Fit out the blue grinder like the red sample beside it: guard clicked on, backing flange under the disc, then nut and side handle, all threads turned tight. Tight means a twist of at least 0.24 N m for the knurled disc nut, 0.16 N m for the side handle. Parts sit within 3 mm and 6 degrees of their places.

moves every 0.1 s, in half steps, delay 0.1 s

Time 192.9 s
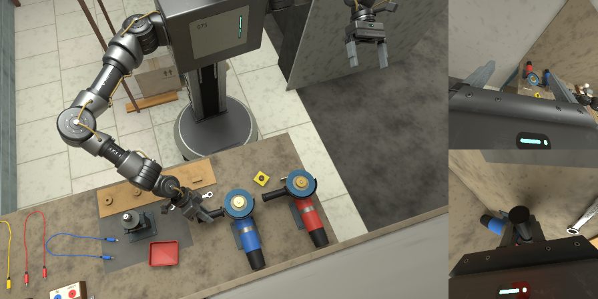C565 R488759302563571468475558578027e394681351 L609671397511537408408469476110e642662503

hold
hold
hold
hold
R500502500
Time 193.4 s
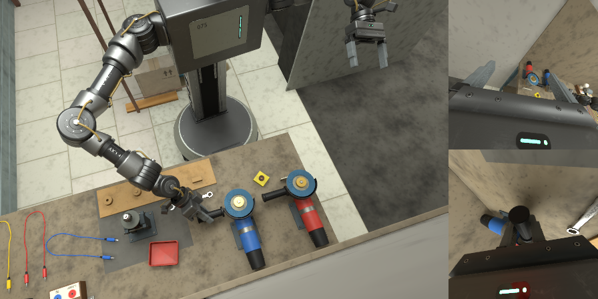C565 R487759302563571468475558578027e394681351 L609671397511537408408469476110e642662503

R502502501
R507502502
R511500503
R514500504
R512502505
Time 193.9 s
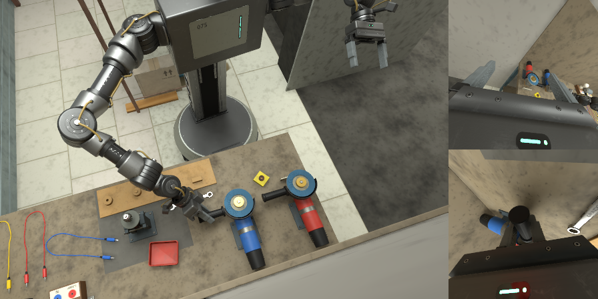C565 R489759302563571468475558578027e395681351 L609671397511537408408469476110e642662503

R511502503
hold
hold
hold
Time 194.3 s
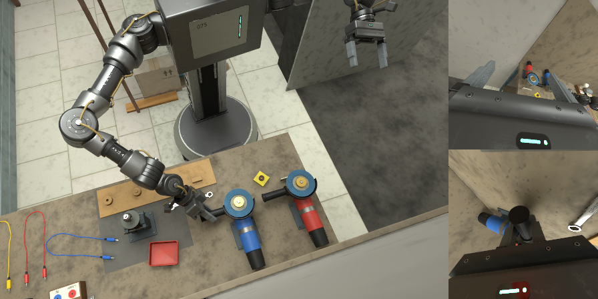C565 R490758303563571468474558578027e396681350 L609671397511537408408469476110e642662503

hold
R502504501511502503500
R501504504523500508500
R502506506541500513500
R502508508555500517500
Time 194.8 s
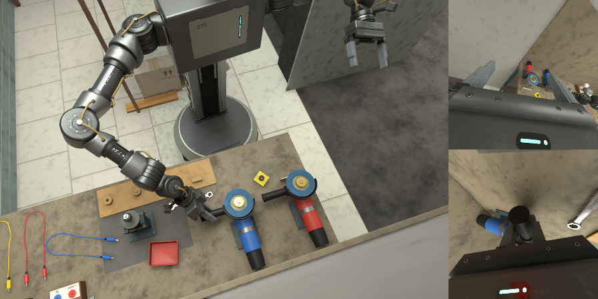C565 R490759303561574473473551581027e398680350 L609671397511537408408469476110e642662503

R500506508561500522500
R500506508558502520500
R502504506542502515500
R501504504526502509500
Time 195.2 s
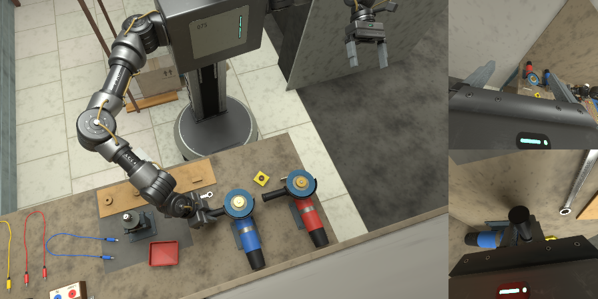C565 R489759305551586505469513594027e413676346 L609671397511537408408469476110e642662503

R496504501512502505500
R492504500
R491504498
hold
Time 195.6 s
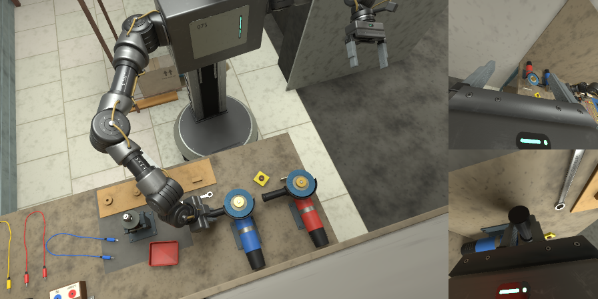C565 R489759305548586515469501595027e420676345 L609671397511537408408469476110e642662503

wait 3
R496504499
R498504501501502502510
R498504501501502502509
hold
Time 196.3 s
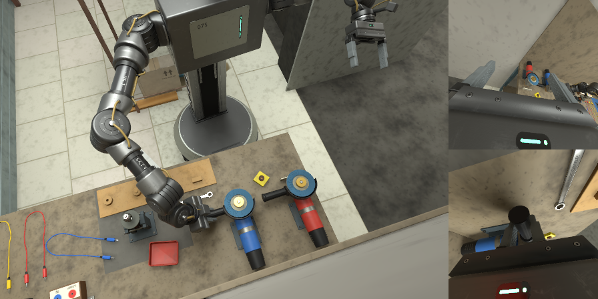C565 R489759305548586515469501595027e421676345 L609671397511537408408469476110e642662503

hold
R501504502500500500500
R501522510
R502538514
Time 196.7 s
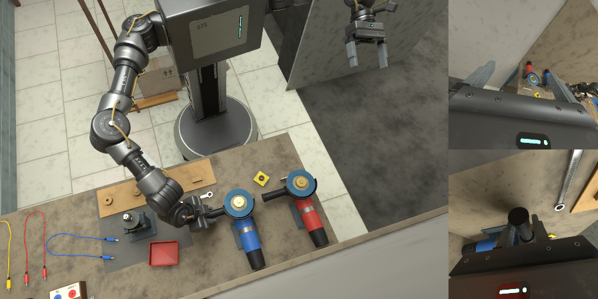C565 R489759305548587515469500595036e420676345 L609671397511537408408469476110e642662503

R505532496
R510514478
R510470476
R504438491e498452501
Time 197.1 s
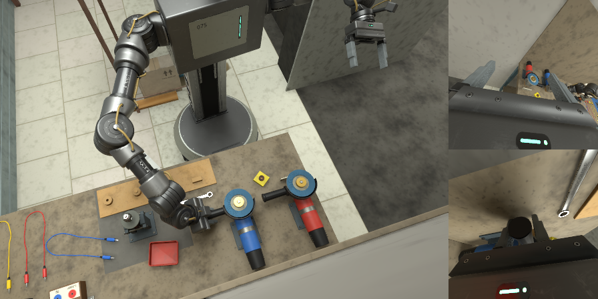C565 R490764305548587516469500595036e423679344 L609671397511537408408469476110e642662503

R498440509
R492478523
R490534524
R496566509
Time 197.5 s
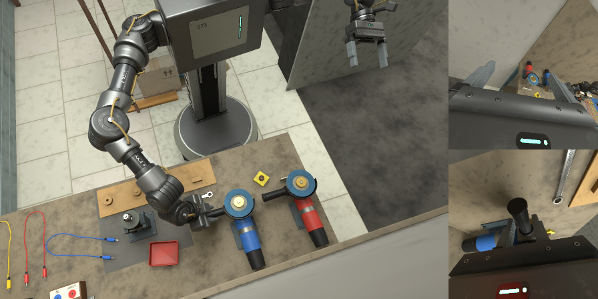C565 R490756306548587515469500595036e420673345 L609671397511537408408469476110e642662503

R502562491
R507526475
R507472475
R504438491
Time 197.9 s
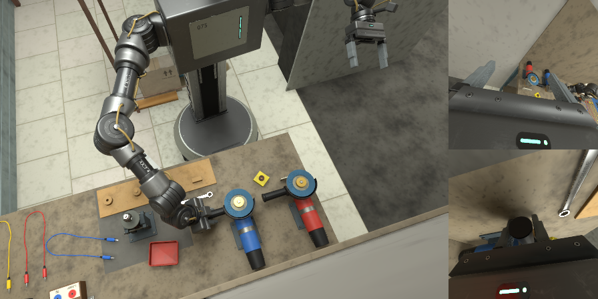C565 R490764305548587516469500595036e423679344 L609671397511537408408469476110e642662503

R498440507
R490478524
R491532526
R496564509
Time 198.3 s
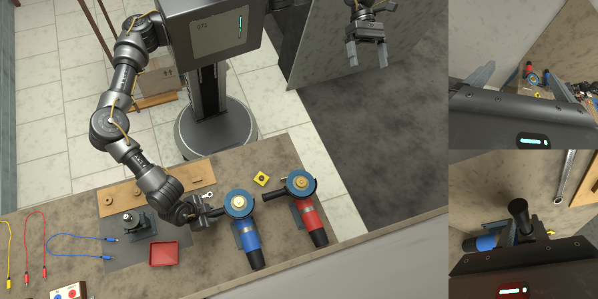C565 R490756306548587515469500595036e420674345 L609671397511537408408469476110e642662503

R502562493
R508528477
R509472474
R504438491e500450500
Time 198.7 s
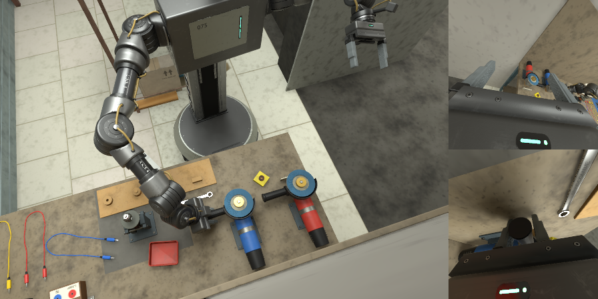C565 R490764305548587516469500595036e423680344 L609671397511537408408469476110e642662503

R498440507
R490476524
R490532524
R496566509
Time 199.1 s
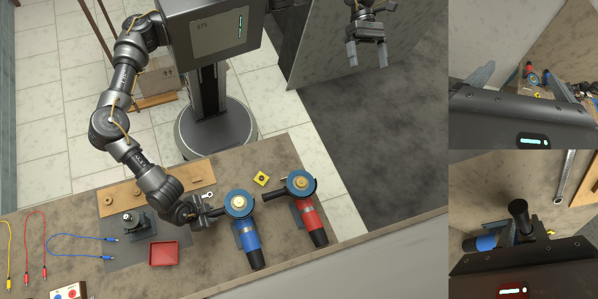C565 R490756306548587515469500595036e420673345 L609671397511537408408469476110e642662503

R502564493
R508528477
R509472474
R504438491
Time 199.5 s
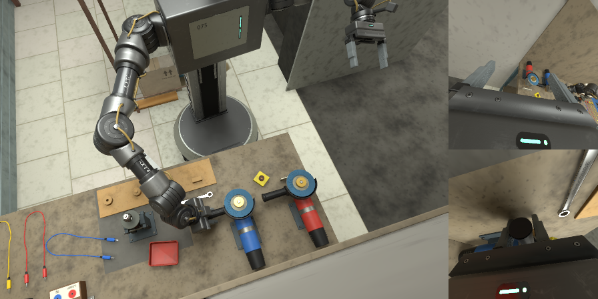C565 R490764305548587516469500595036e423679344 L609671397511537408408469476110e642662503

R498440507
R490478524
R491534526
R496564509
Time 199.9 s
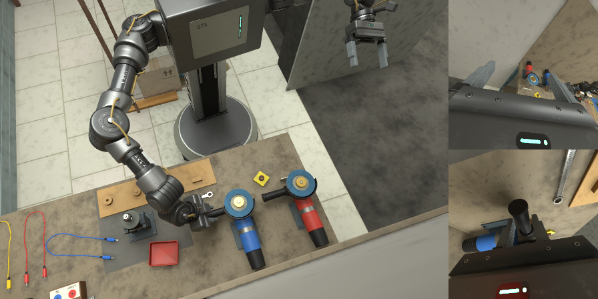C565 R490756306548587515469500595036e420673345 L609671397511537408408469476110e642662503

R502562491
R508528477
R510472476
R504438491
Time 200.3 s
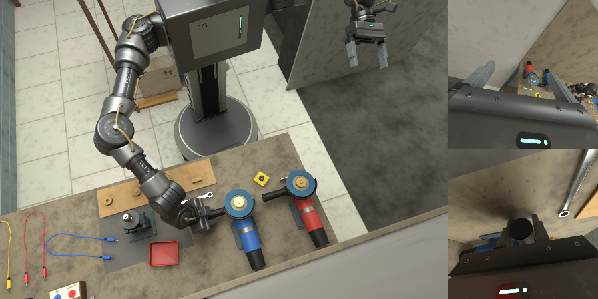C565 R490764304548587516469500595036e423679344 L609671397511537408408469476110e642662503

R498440507
R490478524e464474506
R491532526e476506503
R496564509e501530498
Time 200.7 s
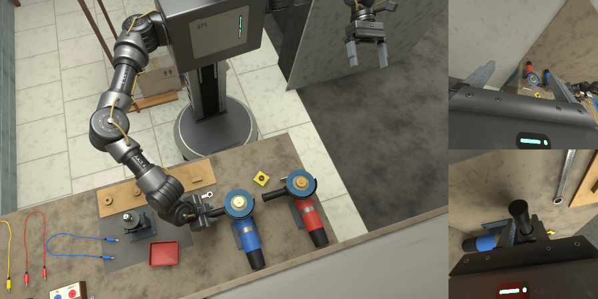C565 R490756306548587515469500595036e420674345 L609671397511537408408469476110e642662503

R502562493
R508534477
R509508474
hold
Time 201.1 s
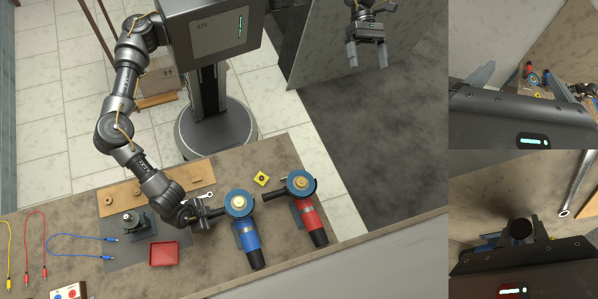C565 R490765305548587516469500595036e423679344 L609671397511537408408469476110e642662503

R503502489
hold
hold
R504468491
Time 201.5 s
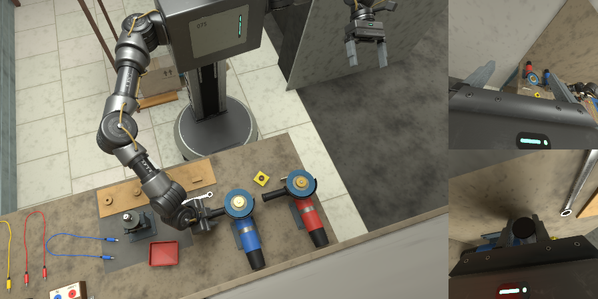C565 R490764304548587515469500595037e424679345 L609671398511537408408469476110e642662503

R502438493
R498438509
R492474523
R491532526
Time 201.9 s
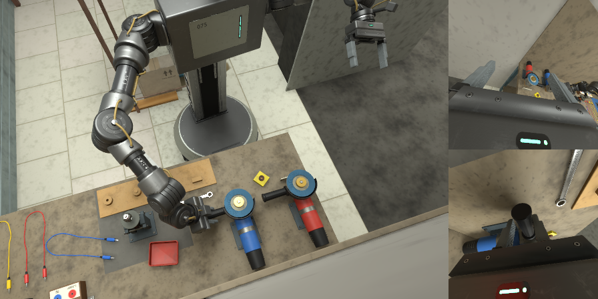C565 R490756305548587515469500595036e422674345 L609671397511537408408469476110e642662503

R496566509
R502564491
R507532475
R509474474
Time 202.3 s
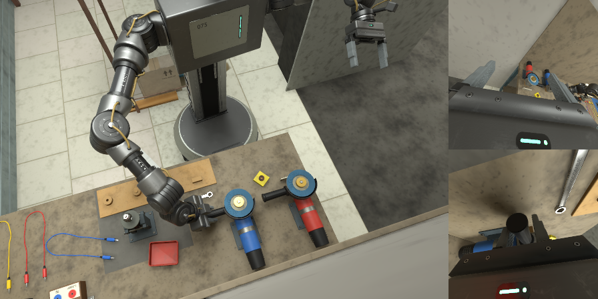C565 R489764306548587515469501595036e421679345 L609671397511537408408469476110e642662503

R504438491
R498438507
R492468523
R489528526e478502504
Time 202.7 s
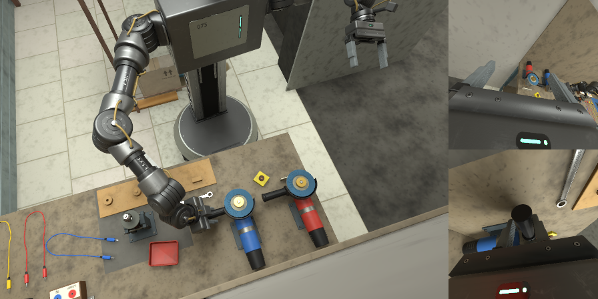C565 R490757305548586515469501595036e421675345 L609671397511537408408469476110e642662503

R497566511
R502564491
R506536477502500501500
R508492483489500497500
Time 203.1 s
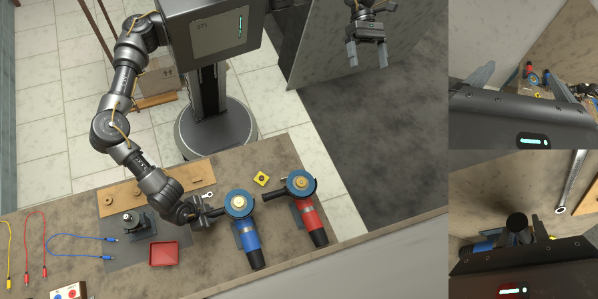C565 R490763306548587515469501595036e421678345 L609671397511537408408469476110e642662503

R502466501475500493500
R501466504468500489500
R499486502469500488500
R502498499479500492500
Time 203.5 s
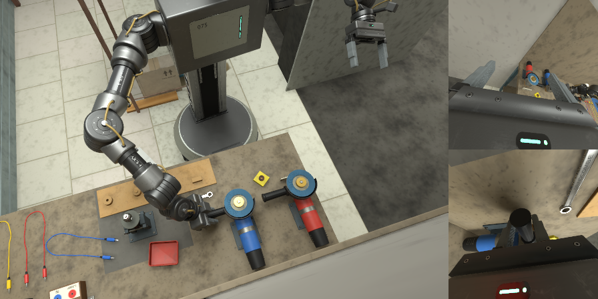C565 R490760305551586503469515594036e414676346 L609671397511537408408469476110e642662503

hold
hold
R500502500500500500492
hold
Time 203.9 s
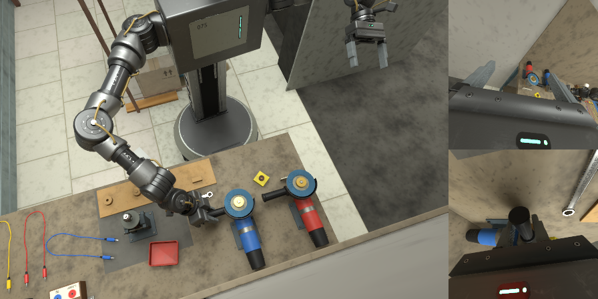C565 R491759305554584495470524592036e409677347 L609671397511537408408469476110e642662503

hold
R500502500500500500492
hold
R500502500500500500492
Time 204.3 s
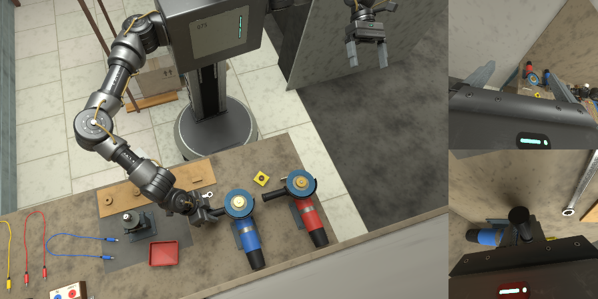C565 R491759305554584495470524592027e409677347 L609671397511537408408469476110e642662503

R500502500502500501500
R498504501514500504500
R497504503526500509500
R497504503537500512500
R497506505541500513500
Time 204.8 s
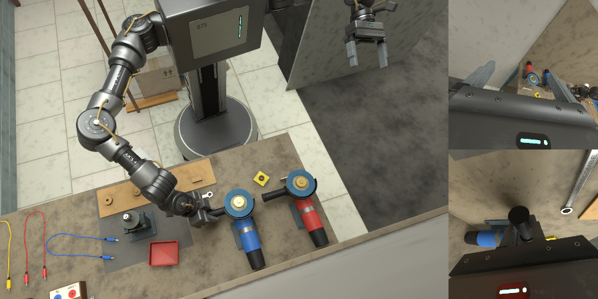C565 R491759305552585501469518594027e412677346 L609671398511537408408469476110e642662503

R497506505539500513500
R497506505535502513500
R497506503526500511500
hold
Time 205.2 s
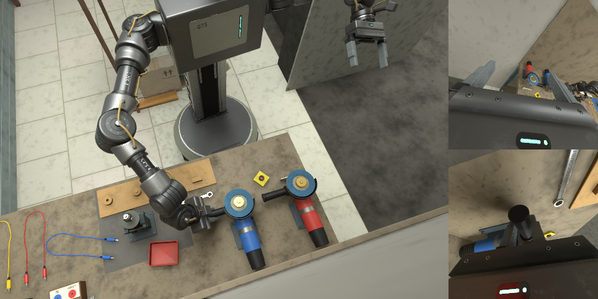C565 R490759306546586521469493595027e426676344 L609671398511537408408469476110e642662503

hold
R498506501
hold
hold
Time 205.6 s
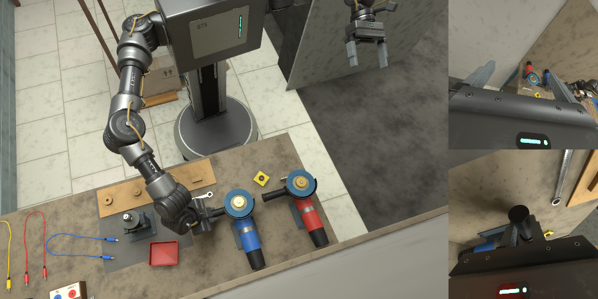C565 R490759306545586525469488594027e430677344 L609671398511537408408469476110e642662503

R499504498500500500500
hold
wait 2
R501504498500500500524
hold
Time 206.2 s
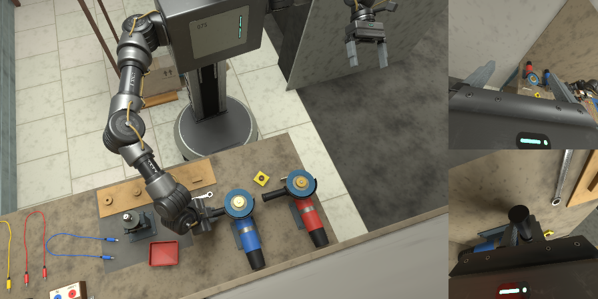C565 R490759306545586525469488594027e430677344 L609671398511537408408469476110e642662503

hold
R500504500
hold
hold
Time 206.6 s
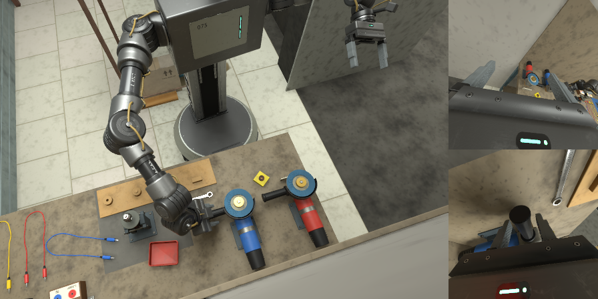C565 R490759306545586525469488594051e430677344 L609671397511537408408469476110e642662503

R500500500
R493490498504500501500
R486478494505500503508
R475456493
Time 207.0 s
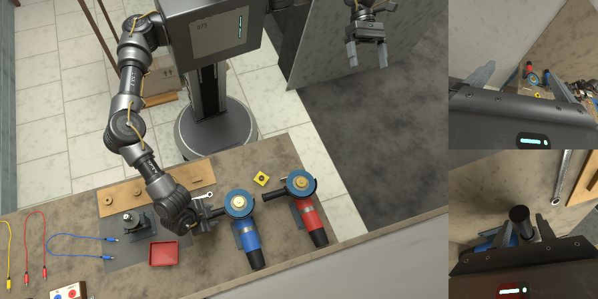C565 R490758306544586527469487594051e431676344 L609671397511537408408469476110e642662503

R467436495500500500512
R462418511
R463410532500500500509
R465410544
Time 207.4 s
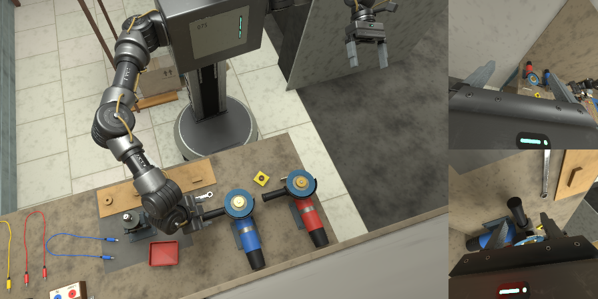C565 R483744306544586526469487594075e425668345 L609671397511537408408469476110e642662503

R467416545500500500503
R475436536
R484458523
R493482510
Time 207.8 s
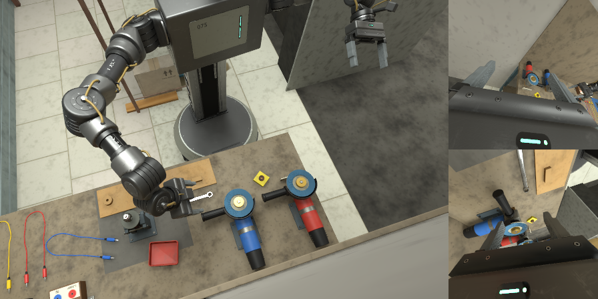C565 R477728314544586526470487594080e411657349 L609671397511537408408469476110e642662503

hold
R501502502
hold
hold
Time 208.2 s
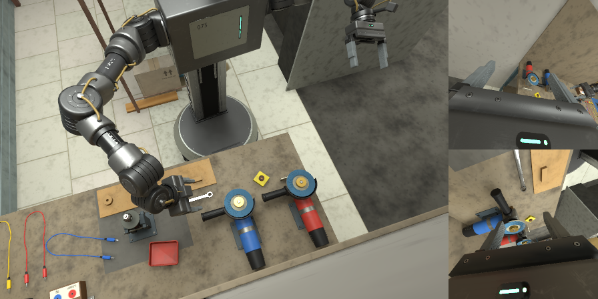C565 R477727315544586526470487594080e409656350 L609671397511537408408469476110e642662503

hold
hold
hold
hold
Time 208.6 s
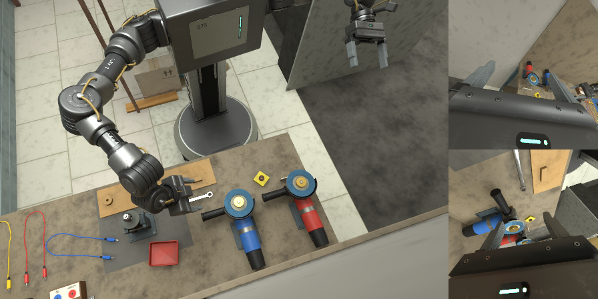C565 R477727315544586526470487594080e409656350 L609671397511537408408469476110e642662503

hold
hold
hold
hold
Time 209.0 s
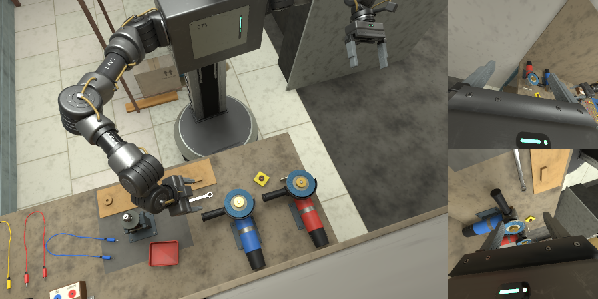C565 R477727315544586526470487594080e409656350 L609671397511537408408469476110e642662503

done
